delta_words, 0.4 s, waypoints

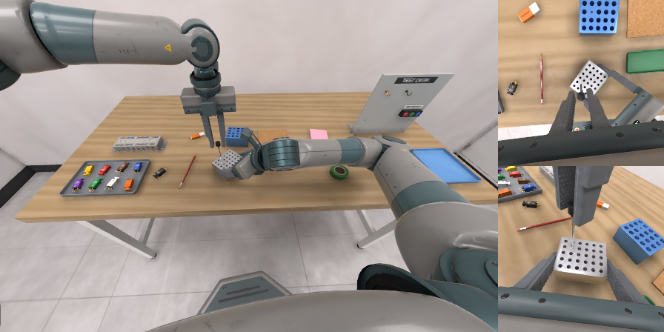R -67 459 402, -58 67 47, 63 0 78, 95. L -99 351 400, 0 100 0, 100 0 10, 24. Camera 493, 0 76 65, 100 0 0

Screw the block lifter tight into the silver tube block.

R near 1 tipaway 0 close 7 L right 1 ccw 57
